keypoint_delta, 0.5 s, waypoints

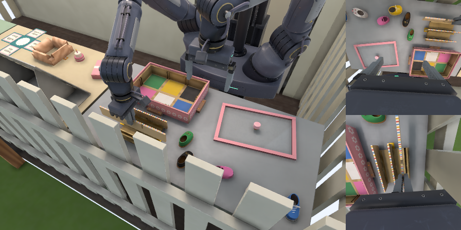R -169 622 491, 0 100 0, -47 0 -88, 4. L 87 465 512, 0 100 0, -88 0 47, 110. Base. Camera 732, -3 77 63, 100 4 0

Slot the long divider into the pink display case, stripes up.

R588488666498499497502499505 L500500500
